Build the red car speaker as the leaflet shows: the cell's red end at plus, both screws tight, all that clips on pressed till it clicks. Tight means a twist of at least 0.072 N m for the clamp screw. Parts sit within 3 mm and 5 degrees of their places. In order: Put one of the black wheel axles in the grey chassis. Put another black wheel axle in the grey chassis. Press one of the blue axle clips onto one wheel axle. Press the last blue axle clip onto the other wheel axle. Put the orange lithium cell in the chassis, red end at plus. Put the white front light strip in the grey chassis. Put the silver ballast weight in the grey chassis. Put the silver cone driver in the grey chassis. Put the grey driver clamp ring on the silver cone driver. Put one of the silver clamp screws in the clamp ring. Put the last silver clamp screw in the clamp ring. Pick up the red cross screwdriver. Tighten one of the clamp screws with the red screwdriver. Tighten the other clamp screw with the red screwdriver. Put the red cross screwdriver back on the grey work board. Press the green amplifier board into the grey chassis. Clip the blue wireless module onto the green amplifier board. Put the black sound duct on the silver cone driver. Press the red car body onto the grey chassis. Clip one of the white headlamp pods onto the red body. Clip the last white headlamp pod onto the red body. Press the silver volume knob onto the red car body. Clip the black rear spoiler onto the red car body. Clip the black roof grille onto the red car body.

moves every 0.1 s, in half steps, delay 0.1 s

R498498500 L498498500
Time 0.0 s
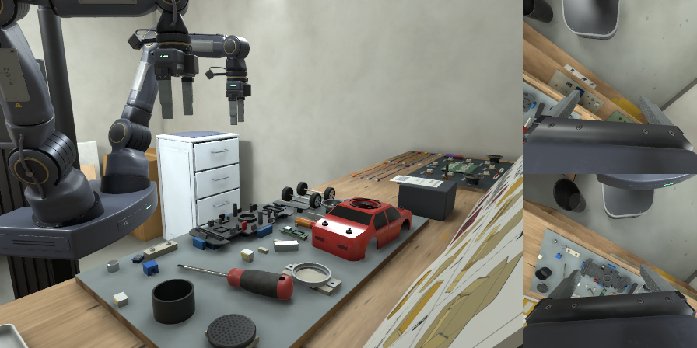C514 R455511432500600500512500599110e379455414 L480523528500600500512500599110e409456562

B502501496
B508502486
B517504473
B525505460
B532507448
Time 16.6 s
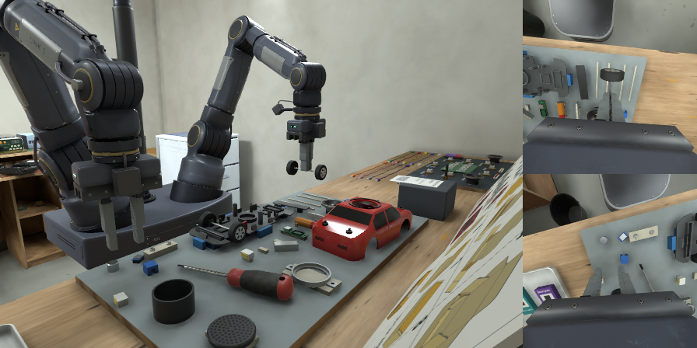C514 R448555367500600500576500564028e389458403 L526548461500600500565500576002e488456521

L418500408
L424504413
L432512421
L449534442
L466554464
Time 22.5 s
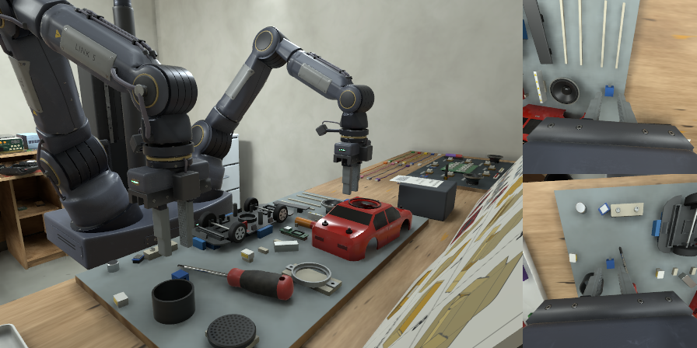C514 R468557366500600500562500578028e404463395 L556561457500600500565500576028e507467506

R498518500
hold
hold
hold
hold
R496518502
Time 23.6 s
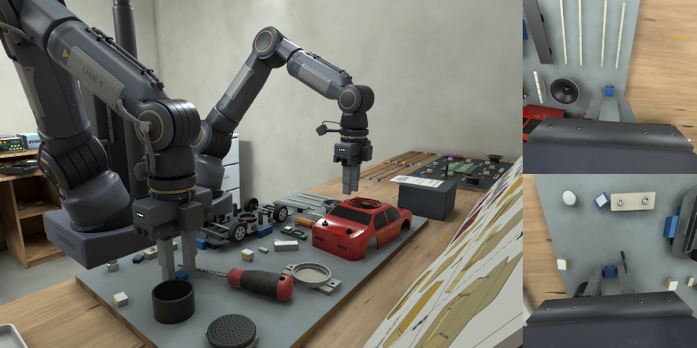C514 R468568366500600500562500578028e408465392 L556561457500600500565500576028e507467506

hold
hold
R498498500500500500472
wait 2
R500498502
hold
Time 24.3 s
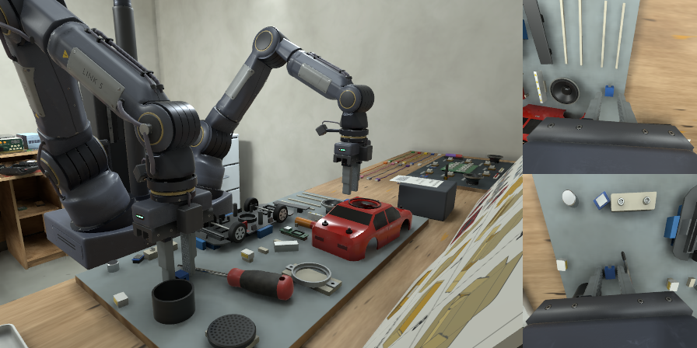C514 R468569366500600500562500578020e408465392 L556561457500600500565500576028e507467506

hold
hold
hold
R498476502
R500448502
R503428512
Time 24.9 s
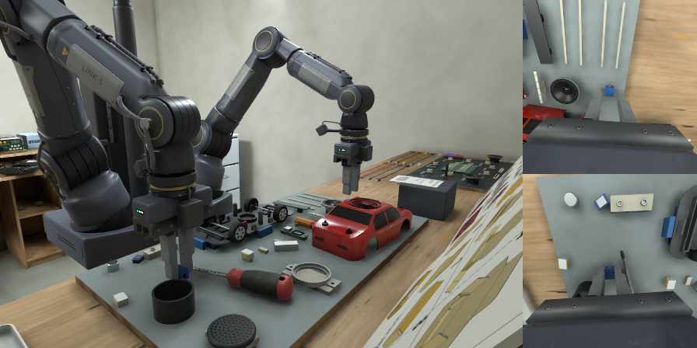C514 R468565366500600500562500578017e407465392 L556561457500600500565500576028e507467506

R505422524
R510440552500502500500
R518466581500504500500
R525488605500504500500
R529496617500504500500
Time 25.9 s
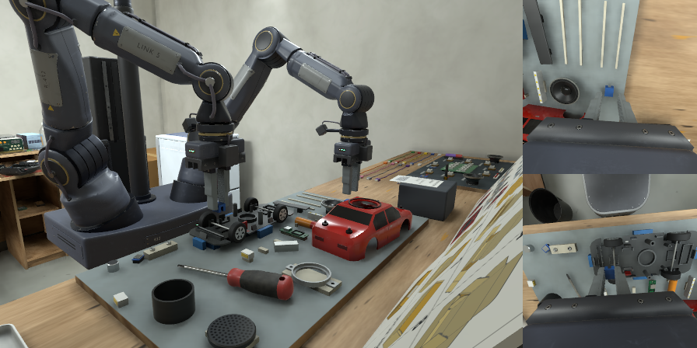C514 R478554406500600499566501575017e408458406 L556561457500600500565500576028e507467506

R498538508
R498520500
R498506498
hold
hold
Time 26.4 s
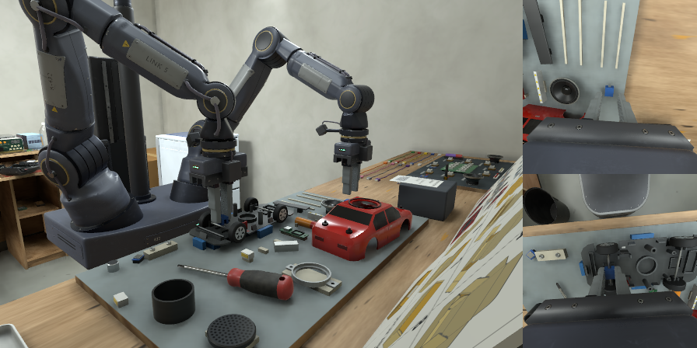C514 R479561407500600499566500575017e413460405 L556561457500600500565500576028e507467506

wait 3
R496500500
hold
hold
R498498500
hold
hold
R498500500500502498500
R498504500
R498506500498500498500
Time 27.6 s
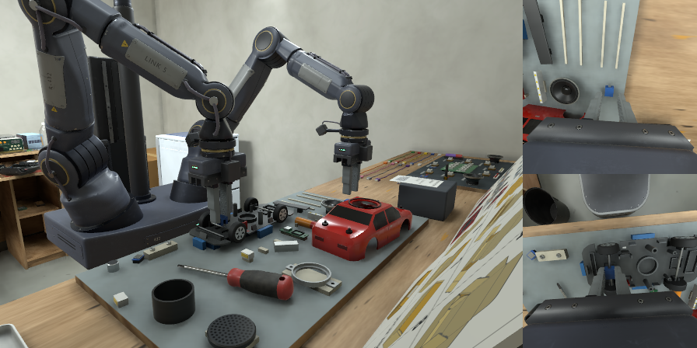C514 R479561407500600499566500575017e413459405 L556561457500600500565500576028e507467506

R500508500
R500508500
R498508500
R498508500
R498508500
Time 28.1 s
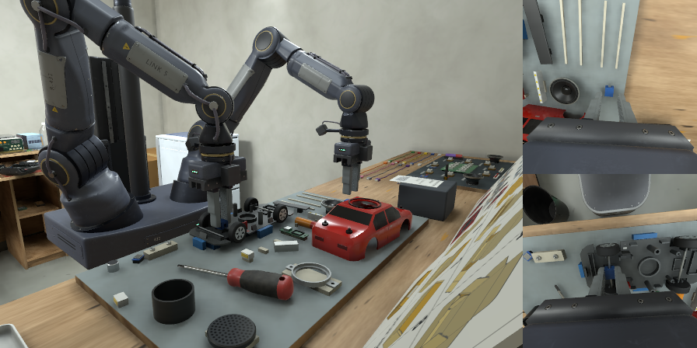C514 R479563407501600499566500575017e414460405 L556561457500600500565500576028e507467506

R498506500
R498506500
R498506500
hold
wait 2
R498504500500500500515
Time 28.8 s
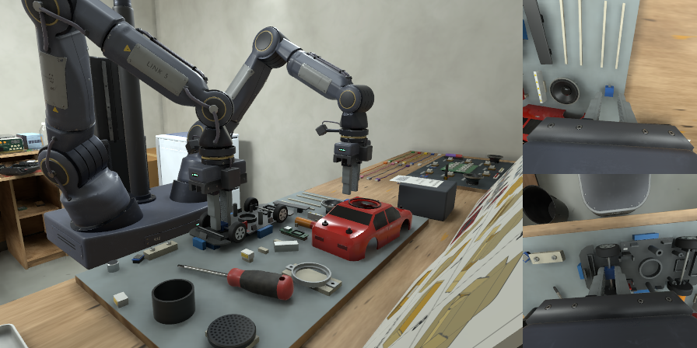C514 R479564407501600499566500575017e414460405 L556561457500600500565500576028e507467506

R498504500500500500506
hold
hold
hold
hold
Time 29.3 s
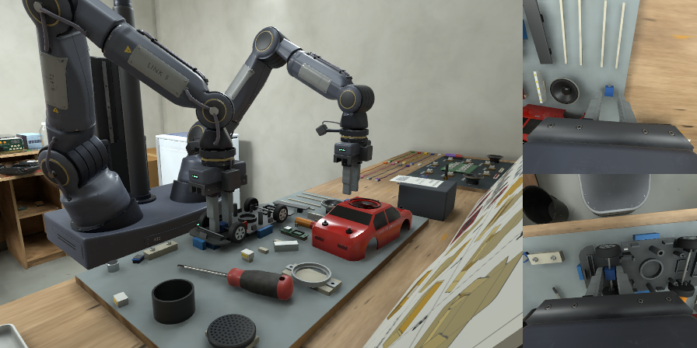C514 R479565407501600499566500575023e415460405 L556561457500600500565500576028e507467506

R498494500 L496502500
R498476500 L494516500
R498456498 L494532502
R495440480 L496532502
R490438458500504498500 L498522500
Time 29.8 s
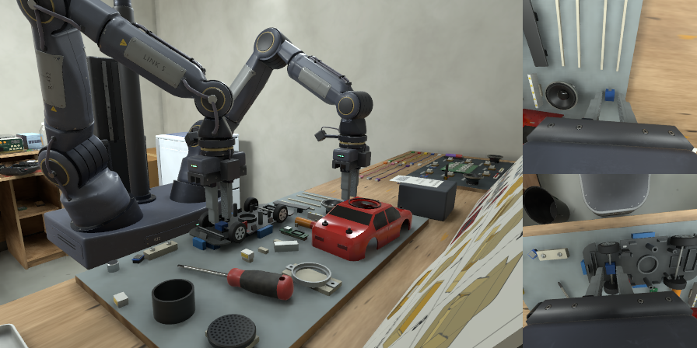C514 R479559406501600499566500575023e412459405 L556566457500600500565500576028e508467505

R483454433500520500500 L498510498
R478472411502536500525 L498504500498500498472
R477478393502542500500
R477478387500538500500 L498498500500500500500
R475480385500536502500
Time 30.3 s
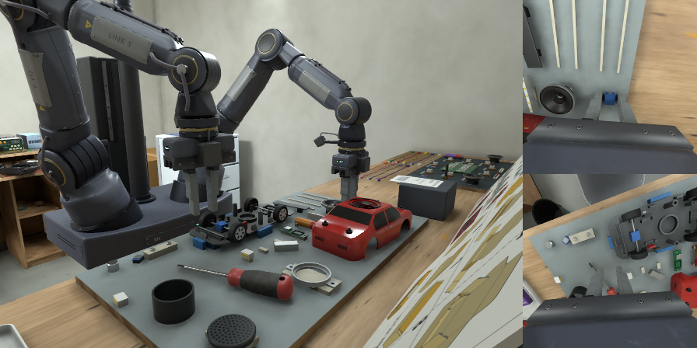C514 R474548384501600499583499556023e404458404 L556569457500600500565500576023e509468505

R473480387500536502500
R473480385500536500500
R475478385500534500500
R475480391500532500500
R476482405500530500500
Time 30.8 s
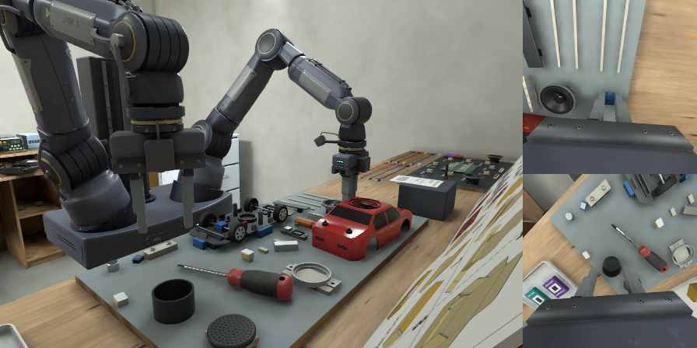C514 R467543353500600500597500526048e404461397 L556569457500600500565500576017e509468505

R481486427498524500500
R486490451498516500500
R493494476500508500500
hold
hold
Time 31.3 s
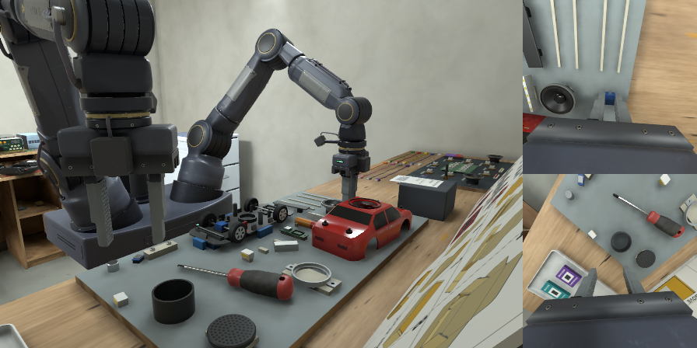C514 R463540338500600501600499510048e407465392 L556569457500600500565500576017e509468505

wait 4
R500498502
hold
hold
hold
L498472500
L496444498
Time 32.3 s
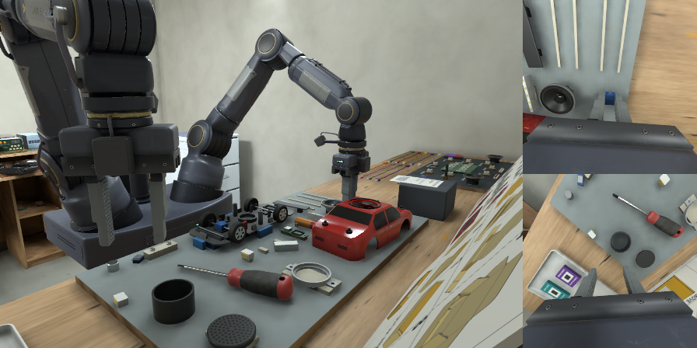C514 R463540338500600500600500510048e408465392 L556569457500600500565500576017e509468505

L488424497
L478420491
L449442476
L418470462
L396488455e472484503
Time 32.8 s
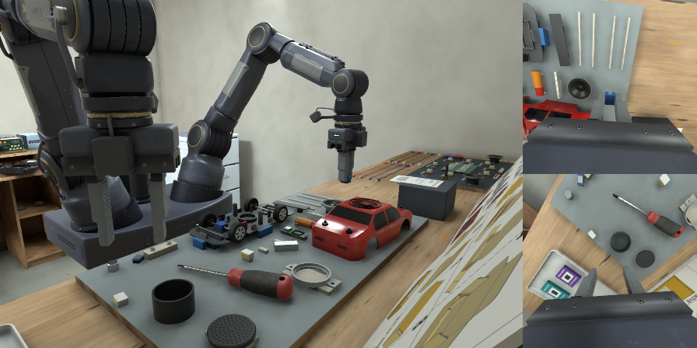C514 R463540338500600500600500510048e408465392 L550552454500600500565500576017e502463509

L386494451
L384498449
L381500445
L385500447
L396504453
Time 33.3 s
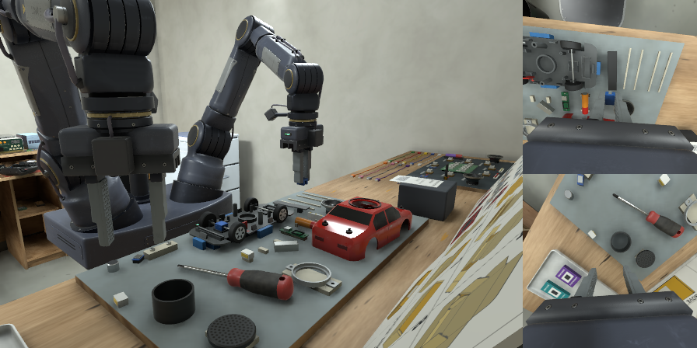C514 R463540338500600500600500510048e408465392 L520550441500600500565500576017e494459507

L418524466
L445544481
L471548489
L490538496498502500500
L498520502
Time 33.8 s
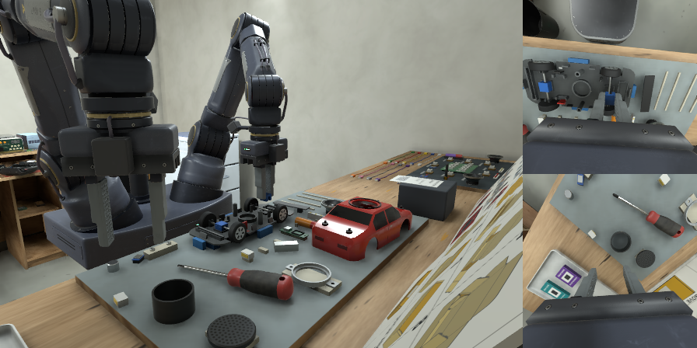C514 R463540338500600500600500510048e408465392 L501558433500600500565500576017e492459499

L500506502
hold
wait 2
L500500502
L500504502502500502500
L500506502
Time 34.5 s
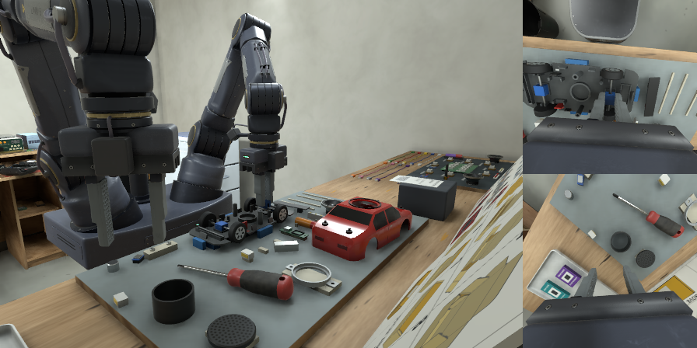C514 R463540338500600500600500510048e408465392 L501561432500600500566500575017e492459498

L500508502
L500508502
L498508502
L498508502
L500510502
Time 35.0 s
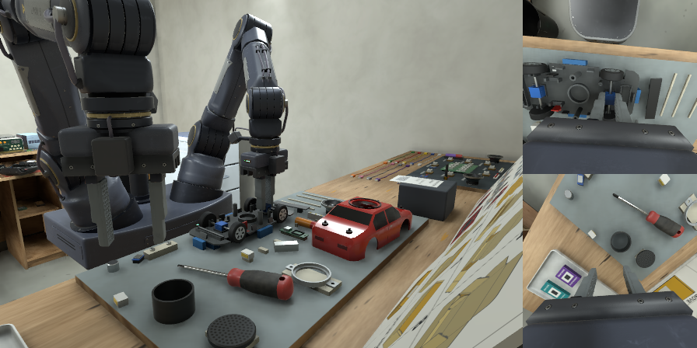C514 R463540338500600500600500510048e408465392 L501563432499600501566500575017e493460496

L500510502
L500508502
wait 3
L500506504
hold
hold
L498500502
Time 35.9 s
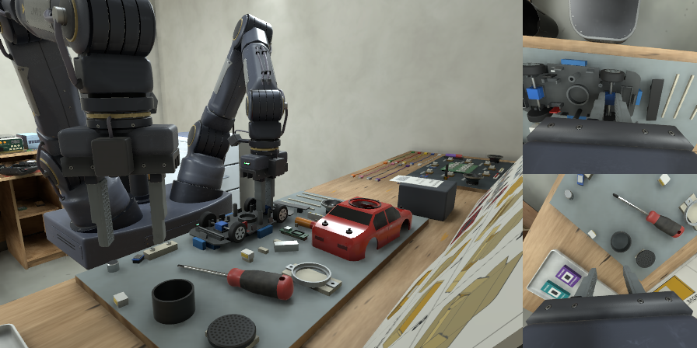C514 R463541338500600500600500510048e408466392 L501564432500600500566500575017e493460496

L498502502500500500514
L498502502500500500506
hold
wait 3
L500496500
L500474500
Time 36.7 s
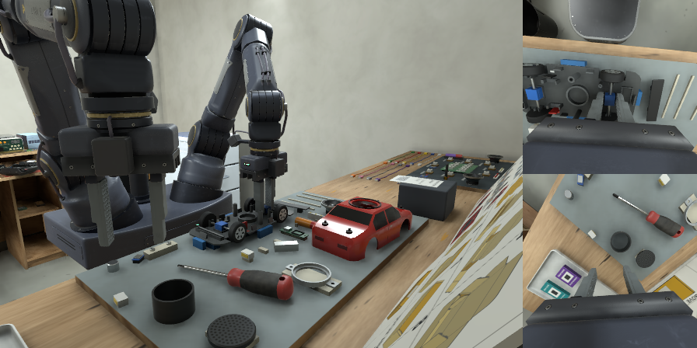C514 R463540338500600500600500510048e408465392 L501565432500600500566500575023e493460496

L506448498
L527438487
L553448472500500500505
R500500502 L580468458
L596490452
